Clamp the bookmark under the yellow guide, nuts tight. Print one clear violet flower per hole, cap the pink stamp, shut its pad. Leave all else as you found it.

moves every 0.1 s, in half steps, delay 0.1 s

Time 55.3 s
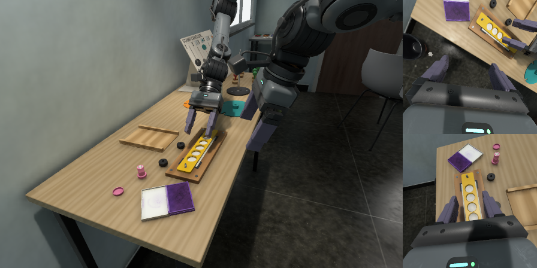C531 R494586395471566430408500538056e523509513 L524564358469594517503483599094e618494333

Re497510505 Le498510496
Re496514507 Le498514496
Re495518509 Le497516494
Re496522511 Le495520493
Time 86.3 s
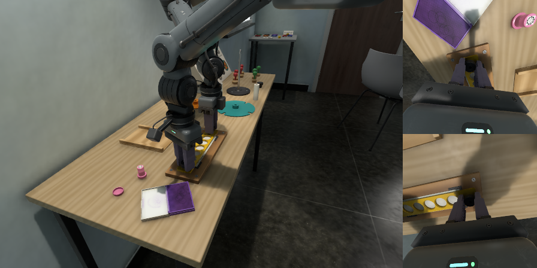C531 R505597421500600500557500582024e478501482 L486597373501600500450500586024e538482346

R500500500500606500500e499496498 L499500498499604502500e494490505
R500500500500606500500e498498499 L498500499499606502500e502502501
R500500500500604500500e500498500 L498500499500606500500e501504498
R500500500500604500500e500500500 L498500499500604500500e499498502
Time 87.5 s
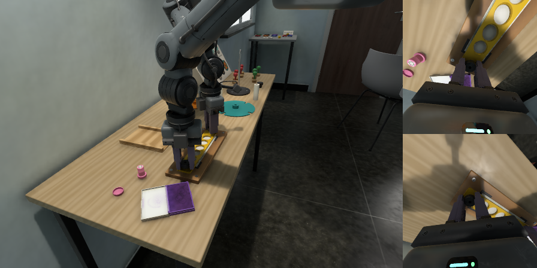C531 R506597421500600500536500407034e480507486 L486598372500600500600500493024e537479347

hold
R498500499
R498500499500492500500 L499502502500492500500
R500500500500456500500e490472486 L500502500500456500500
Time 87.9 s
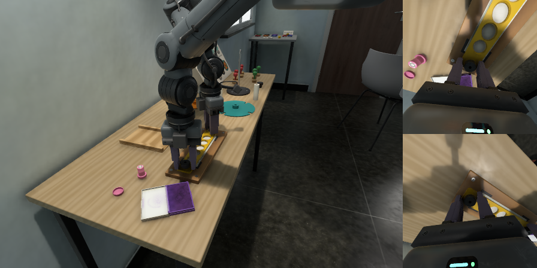C531 R506598421500600500536500407034e480508486 L486597372500600500600500493034e537479347

R500500500500416500500 L500500500500418500500
R499498498500400500500e488466484 L500498500500400500500
R502500499500396500500 L500500500500396500500
R502500501500396500500 L500500500500396500500
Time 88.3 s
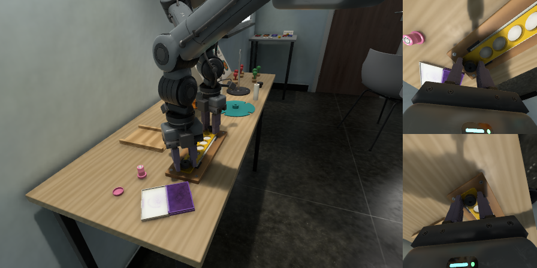C531 R505598421500600500578500437034e478502483 L486597372500600500590500544034e539484345

R499500502500396500500e491470487 L500500500500396500500
R498500501500394500500 L500500500500394500500
R498500499500396500500 L500500500500396500500
R502500499500396500500 L500500500500396500500
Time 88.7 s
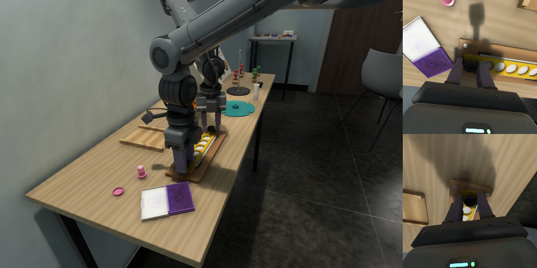C531 R505598421500600500599500513034e476496480 L486597372500600500530500595034e542491343

R502500501500394500500 L500502500500396500500
R500498500500396500500 L500502500500396500500
R500498500500396500500 L500500500500396500500
R500500500500396500500 L500500500500396500500
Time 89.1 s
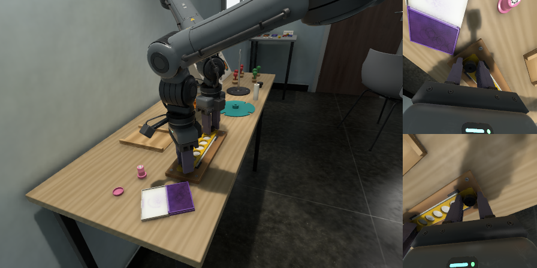C531 R506597421500600500552500586034e475489476 L486598372500600500444500583034e546499342

R500500500500396500500 L500500500500394500500
R500500500500394500500e501468475 L500500500500394500500
R498500499500394500500 L500500500500396500500
R498500499500396500500 L500500500501396498500e503512505
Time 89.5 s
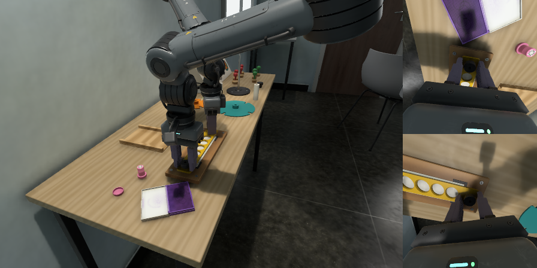C531 R506598421500600500484500599034e475484472 L486598372500600500404500527034e547503342

R500500500500396500500e503478482 L500500500501396498500e499500502
R500500500500396500500e501496496 L498500499500396500500e498498501
R502500501500396500500e500500500 L500500500498396499500e499500502
R501500502500396500500e499502502 L502500501500396500500e498498499
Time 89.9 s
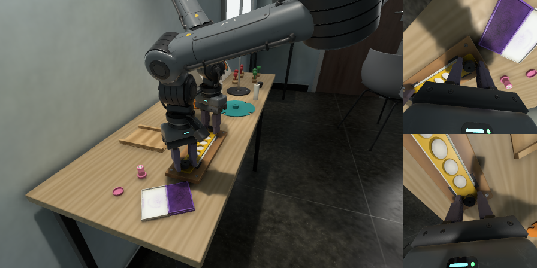C531 R505598421500600500413500549034e476480469 L486597372500600500419500441034e548504343

R500498500500396500500e499502504 L499500502500396500500
R500500500500396500500e500500500 L499500498500394500500e499502502
R498500499500394500500e500502500 L500500500500396500500e500500500
R500500500500396500500e500500500 L500498500500396500500e501498498
